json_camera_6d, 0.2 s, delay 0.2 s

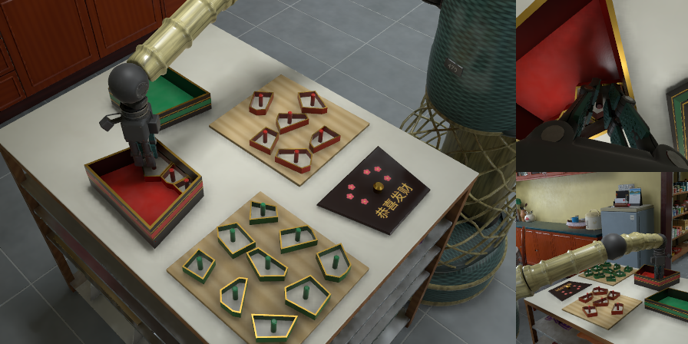R -280 -39 1357, 1 67 74, 8 -74 67, 18. Base. Camera 1049, 0 -67 -74
{"arm": {"position": [-0.280, -0.039, 1.357], "rotation": [-0.997, -0.051, 0.056, 0.076, -0.742, 0.666], "gripper": 0.018}, "base": [0.000, 0.000, 0.000]}

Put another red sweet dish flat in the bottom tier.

{"arm": {"position": [-0.257, -0.073, 1.341], "rotation": [-0.995, -0.067, 0.071, 0.097, -0.744, 0.662], "gripper": 0.026}, "base": [0.000, 0.000, 0.000]}
